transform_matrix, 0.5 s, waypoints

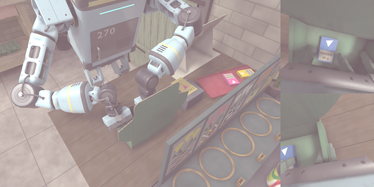R 490 -204 21, 47 0 -88, 1 -100 0, 9. L 474 -62 43, 13 0 -99, 0 -100 0, 68. Base. Camera 873 -387 736, -56 39 -73, 57 82 0
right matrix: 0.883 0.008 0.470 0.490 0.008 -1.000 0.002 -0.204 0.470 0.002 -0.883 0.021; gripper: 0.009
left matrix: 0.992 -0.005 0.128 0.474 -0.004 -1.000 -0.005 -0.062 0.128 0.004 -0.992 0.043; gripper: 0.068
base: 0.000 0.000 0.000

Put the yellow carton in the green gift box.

right matrix: 0.881 0.011 0.473 0.489 0.015 -1.000 -0.005 -0.204 0.473 0.011 -0.881 0.021; gripper: 0.000
left matrix: 0.992 -0.015 0.128 0.471 -0.014 -1.000 -0.005 0.004 0.128 0.004 -0.992 0.116
base: -0.001 0.000 0.000
